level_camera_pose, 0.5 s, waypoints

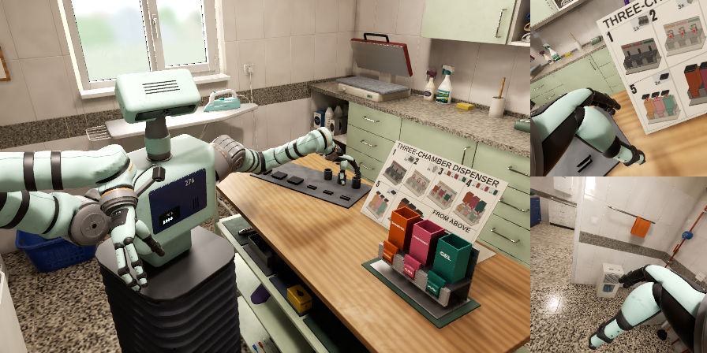R -212 421 533, 46 88 -12, -6 -11 -99, 81, tips 13 -10 103, 18 89 104, 3 90 105. L 299 617 1259, 22 94 -27, -76 0 -65, 72, tips 13 3 104, 18 -81 105, 3 -82 105. Base. Camera 760, -1 43 90, 100 3 0
R447605383546588488494489401081t500500500i500500500m500500500 L575654565522594473424500435072t500500500i500500500m500500500 B500500500

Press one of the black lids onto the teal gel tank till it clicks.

L548665602525594476430500428072
